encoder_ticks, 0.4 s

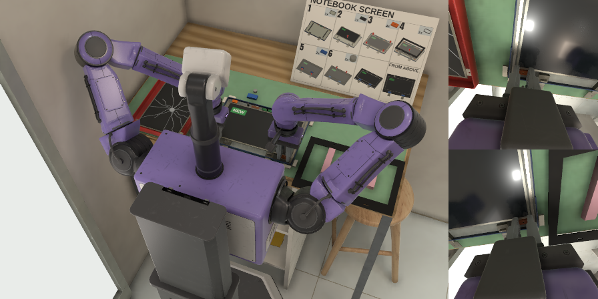R joints 140 35 52 133 -41 -73 98, 338 -103 31, 0 0 -100, 0 -100 0, 17. L joints 150 35 41 136 -39 -67 88, 339 133 31, 0 0 -100, 0 -100 0, 17. Torso joints 637. Base. Camera -562 -357 1228, 56 28 -78, 39 -92 -6
3637,2446,2642,3560,1579,1213,3161,17,3752,2450,2518,3590,1609,1284,3045,17,637,0,0,2048

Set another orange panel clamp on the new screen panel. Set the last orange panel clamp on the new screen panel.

3635,2445,2640,3561,1575,1216,3161,32,3749,2444,2519,3585,1615,1280,3045,32,637,0,0,2048
